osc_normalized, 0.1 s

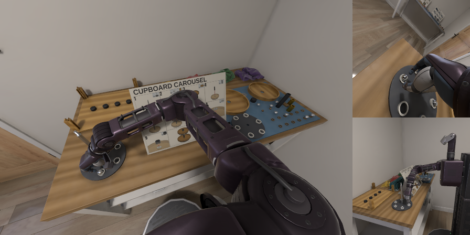R 390 164 51, 0 1 -100, 15 99 1, 15, tips 13 20 104, 13 58 105, 5 37 62, -8 34 55, -19 34 49. Base. Head -26 49. Camera 122 -35 526, 59 -29 -75, -45 -90 0

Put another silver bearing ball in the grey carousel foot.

[-0.026, -0.117, 0.081, 0.007, 0.026, -0.044, 0.64, 0.000, 0.000, 0.000, 0.000, 0.000, 0.000, 0.000, 0.000, 0.000, 0.000, 0.000, 0.000, 0.000, 0.000, 0.000, 0.000, 0.000, 0.000, 0.000, 0.000]
